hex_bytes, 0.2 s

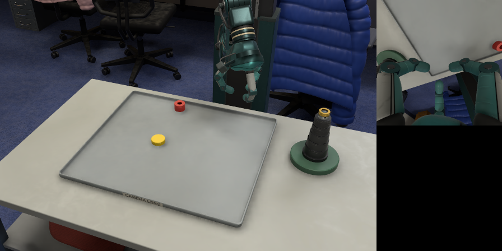R 138 604 941, 1 100 -1, -27 1 96, 42, tips 0 -29 136, 26 15 137, -26 15 137. Base. Camera 755, -1 60 80, 100 1 0

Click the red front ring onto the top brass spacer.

9679C08A37FA7F8957B6C800800800800800800800800800800800800
